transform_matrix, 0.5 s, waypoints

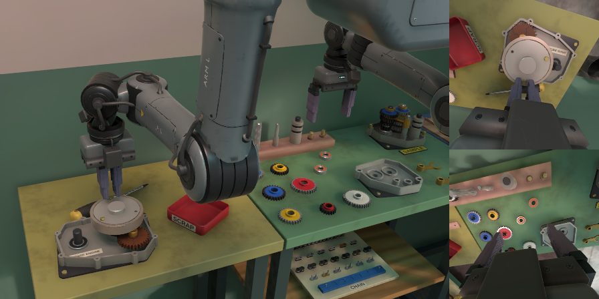R 428 -220 156, 0 0 -100, 0 -100 0, 94. L 359 352 101, 0 0 -100, -5 100 0, 14. Base. Camera -480 511 682, 78 -38 -50, -41 -91 5
right matrix: 1.000 0.000 0.000 0.428 0.000 -1.000 0.001 -0.220 0.000 -0.001 -1.000 0.156; gripper: 0.094
left matrix: -0.999 -0.052 -0.002 0.359 -0.052 0.999 0.002 0.352 0.002 0.002 -1.000 0.101; gripper: 0.014
base: 0.000 0.000 0.000

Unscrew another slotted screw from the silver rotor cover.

right matrix: 1.000 0.000 0.000 0.428 0.000 -1.000 0.000 -0.221 0.000 0.000 -1.000 0.156
left matrix: -0.524 0.852 -0.002 0.358 0.852 0.524 -0.004 0.351 -0.002 -0.003 -1.000 0.103
